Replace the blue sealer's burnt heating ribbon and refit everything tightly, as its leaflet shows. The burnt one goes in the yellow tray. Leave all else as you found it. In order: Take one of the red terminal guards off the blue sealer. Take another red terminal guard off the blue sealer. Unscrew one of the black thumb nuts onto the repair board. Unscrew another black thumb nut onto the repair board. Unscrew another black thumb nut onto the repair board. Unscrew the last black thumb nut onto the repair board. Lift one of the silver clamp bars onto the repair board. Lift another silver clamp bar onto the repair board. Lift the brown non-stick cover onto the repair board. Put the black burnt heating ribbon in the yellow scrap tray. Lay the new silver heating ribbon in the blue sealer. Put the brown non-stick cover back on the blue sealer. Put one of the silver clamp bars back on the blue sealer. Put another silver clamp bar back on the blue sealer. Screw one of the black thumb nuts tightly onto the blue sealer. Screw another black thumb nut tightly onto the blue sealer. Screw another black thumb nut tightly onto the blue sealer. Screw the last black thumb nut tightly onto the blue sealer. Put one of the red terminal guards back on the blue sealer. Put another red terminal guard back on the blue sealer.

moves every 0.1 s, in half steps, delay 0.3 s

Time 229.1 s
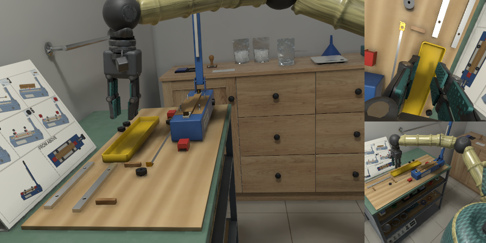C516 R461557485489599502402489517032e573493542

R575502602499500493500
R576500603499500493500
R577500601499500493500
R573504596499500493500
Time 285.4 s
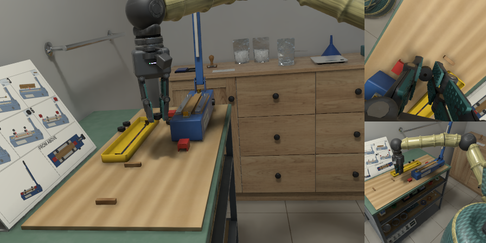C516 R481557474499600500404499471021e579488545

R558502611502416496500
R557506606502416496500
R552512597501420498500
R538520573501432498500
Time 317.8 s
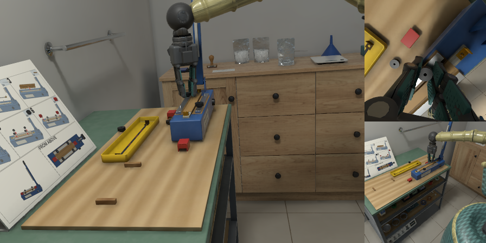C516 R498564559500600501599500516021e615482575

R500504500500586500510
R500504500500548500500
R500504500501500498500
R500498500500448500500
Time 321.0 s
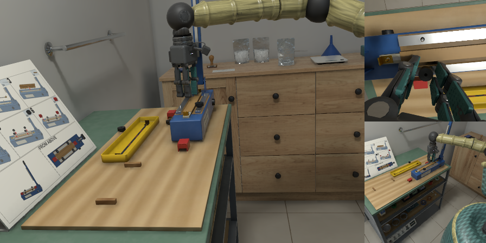C516 R498564559500600500464500407026e615509589

R500500500502566501500e503494499
R500500500500594500500
R500500500500602500500
R500500500500602500500
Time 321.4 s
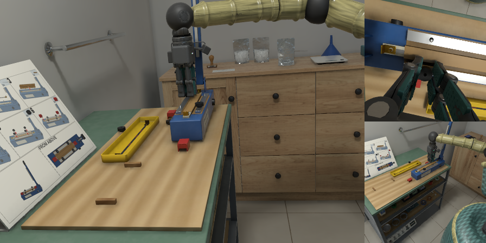C516 R498564559500600501457501410021e615509588

R500500500500602500490
R500500500500602500500
R500500500500602500500
R500500500500602500500e503486495
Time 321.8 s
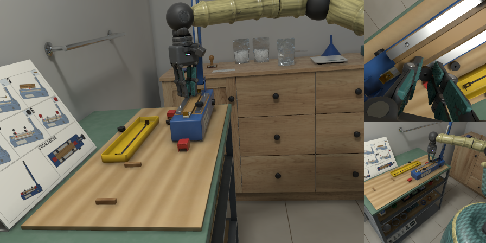C516 R498564559500600500406500466021e615505587

R502500501500602500500
R502500501500600500500
R502500501500602500500
R500500500500602500500
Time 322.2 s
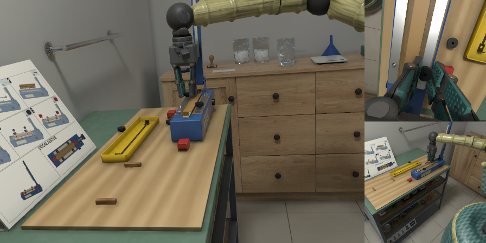C516 R498564559500600500406500533021e615502586

R500500500501602498500
R502500501501602498500
R502500501500602500500
R502500501500600500500
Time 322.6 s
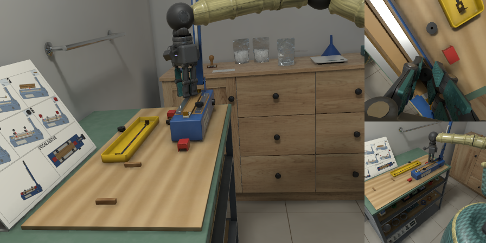C516 R498564559500600500465499594021e616496583

R502500501501600498500e499480488
R500500500501604498500
R501500498500604500500
R501500498500606500500
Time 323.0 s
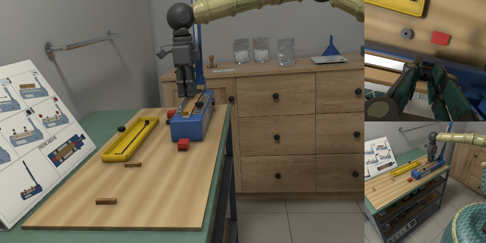C516 R498564559499600501541500591021e616491581

R503500499500606500500
R501500498500606500500
R501500498500606500500
R501500498500606500500
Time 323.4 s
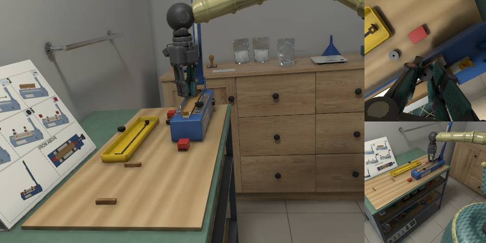C516 R498564559499600501594500534021e616484577

R500500500500604500500
R500500500500596500500
R500500500500562500500
hold
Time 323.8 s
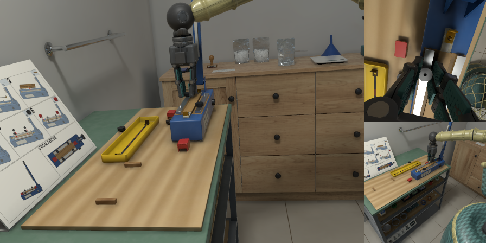C516 R498564559499600501593501464021e615478572

R500498500501504498500
hold
hold
R500498500500502500510
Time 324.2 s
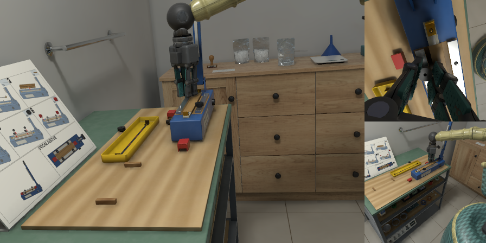C516 R498564559500600501574501432021e614474568

R500498500500496500500
R500498500500460500500
R501500498500420500500
R500502500500400500500
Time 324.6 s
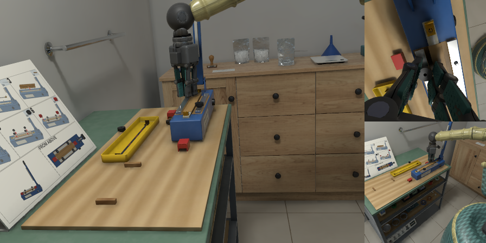C516 R498564559500600501574501433031e614474568

R500502500500394500500
R499500497501394498500
R501500498501394498500
R500500500500394500500
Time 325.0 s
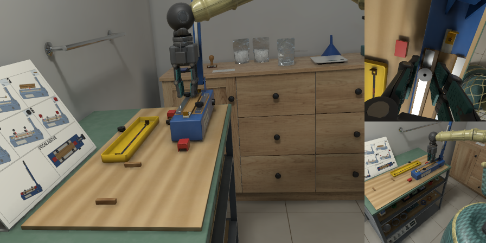C516 R498564559499600501600501497031e615481574

R500500500500394500500
R500500500500396500500
R499500497500396500500
R501500498500398500500
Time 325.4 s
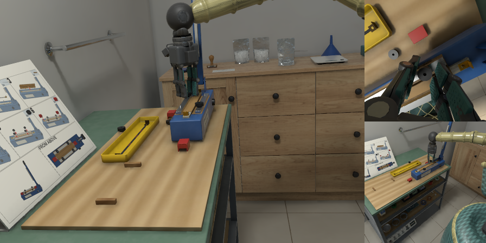C516 R498564559500600501578499563031e616486578

R501500498500398500500
R499500497500398500500
R500500500500398500500
R500500500501400498500
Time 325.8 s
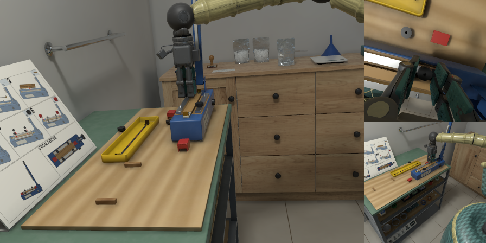C516 R498564559499600501500499600031e616493582

R500500500501400498500
R499500497500400500500
R501500498500398500500
R500500500500398500500
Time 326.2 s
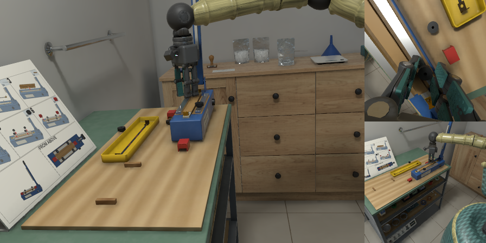C516 R498564559500600501437499578031e616497584

R498498499500398500500
R501500498501398498500
R500500500501398498500
R500500500500400500500
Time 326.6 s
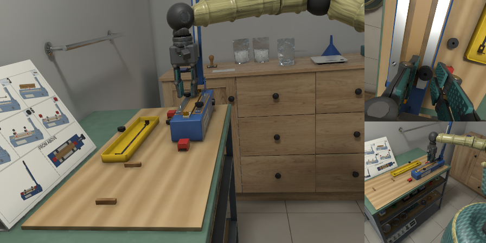C516 R498564559500600501400499502031e616503587

R501500498500400500500
R501500498500398500500
R499498497500398500500
R498500499501416498482
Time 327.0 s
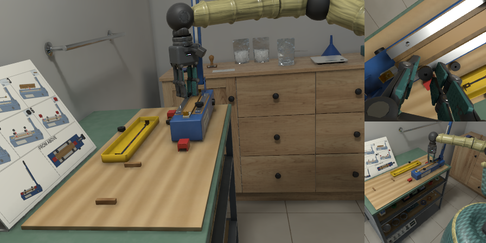C516 R498564559500600501427500431031e615507588

R500500500501452498500
R501500498500500500500e499506502
R500498500500552500500e502500501
R500498500500588500500
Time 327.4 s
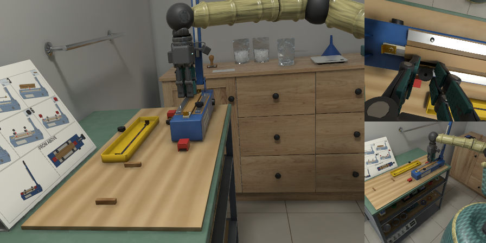C516 R498564559500600501477501403023e615509589

R500498500500602500500
R500498500500604500500
R500498500500604500500
R500498500500602500500
